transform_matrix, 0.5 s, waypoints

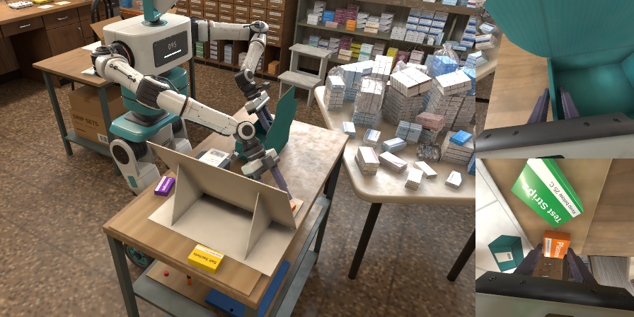R 756 -238 33, 63 -11 -76, 18 98 0, 64. L 536 155 29, 57 3 -82, 5 -100 0, 28. Base. Camera 1050 -1058 811, -40 71 -58, 86 51 3
right matrix: -0.752 0.179 0.634 0.756 0.138 0.984 -0.114 -0.238 -0.644 0.002 -0.765 0.033; gripper: 0.064
left matrix: 0.822 0.049 0.567 0.536 0.038 -0.999 0.031 0.155 0.568 -0.004 -0.823 0.029; gripper: 0.028
base: 0.000 0.000 0.000

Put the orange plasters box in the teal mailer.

right matrix: -0.754 0.178 0.632 0.757 0.138 0.984 -0.114 -0.238 -0.642 0.001 -0.766 0.033; gripper: 0.055
left matrix: 0.874 0.042 0.484 0.535 0.051 -0.999 -0.005 0.181 0.484 0.029 -0.875 0.128; gripper: 0.039
